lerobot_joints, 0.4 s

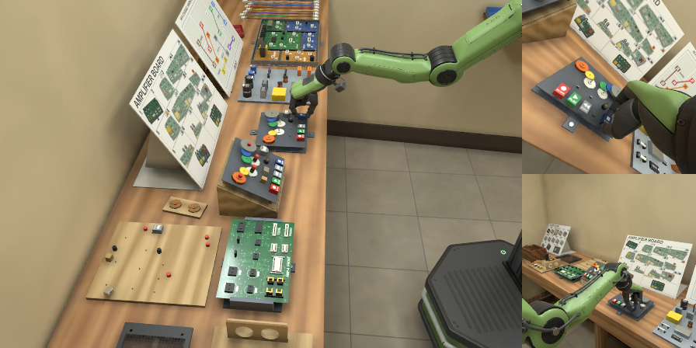R joints 37 14 64 -66 5, 671 -324 43, -3 -13 -99, 97 -22 0, 7, tips 16 33 124, 15 65 125, 7 45 63, -10 43 56. Torso joints 713. Base. Camera 930 954 894, -7 -76 -64, -99 12 -2
{"j1.pos": 36.7, "j2.pos": 14.0, "j3.pos": 64.3, "j4.pos": -65.5, "j5.pos": 5.5, "grip.pos": 7, "thumb_x.pos": 16.1, "thumb_y.pos": 33.1, "thumb_z.pos": 124.3, "index_x.pos": 14.9, "index_y.pos": 65.2, "index_z.pos": 125.2, "middle_x.pos": 6.7, "middle_y.pos": 44.8, "middle_z.pos": 62.9, "ring_x.pos": -9.9, "ring_y.pos": 43.0, "ring_z.pos": 55.9, "t1.pos": 713.4, "forward.pos": 0.0, "left.pos": 0.0, "turn_left.pos": 0.0}

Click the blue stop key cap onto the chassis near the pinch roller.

{"j1.pos": 36.6, "j2.pos": 14.1, "j3.pos": 65.0, "j4.pos": -66.2, "j5.pos": 5.5, "grip.pos": 0, "thumb_x.pos": 16.3, "thumb_y.pos": 43.0, "thumb_z.pos": 121.3, "index_x.pos": 17.0, "index_y.pos": 53.4, "index_z.pos": 121.8, "middle_x.pos": 6.6, "middle_y.pos": 44.9, "middle_z.pos": 62.9, "ring_x.pos": -9.9, "ring_y.pos": 43.1, "ring_z.pos": 56.0, "t1.pos": 713.5, "forward.pos": 0.1, "left.pos": 0.0, "turn_left.pos": 0.0}
